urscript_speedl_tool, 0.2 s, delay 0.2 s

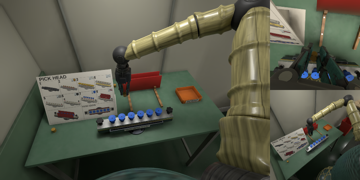R -61 543 558, 0 100 0, 100 0 -1, 21. Base. Head -22 44. Camera 1576, 0 70 72, 100 0 0

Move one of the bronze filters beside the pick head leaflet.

speedl(in_tool([-0.002, -0.001, 0.182, 0.00, 0.00, 0.00]), a=5)
rq_move(254)
set_base([0.000, 0.000, 0.00])
set_head([0.00, 0.00])
